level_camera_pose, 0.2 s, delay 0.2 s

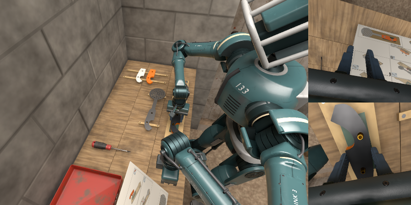R 132 832 615, 0 100 -1, -97 1 24, 46. L 56 638 231, -1 100 0, -18 0 -98, 26. Base. Camera 878, 1 75 66, 100 -1 0
R533708404500600499403501524046 L514659308499600500482500402026 B500500500

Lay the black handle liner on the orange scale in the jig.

R534708404500600499403500525036
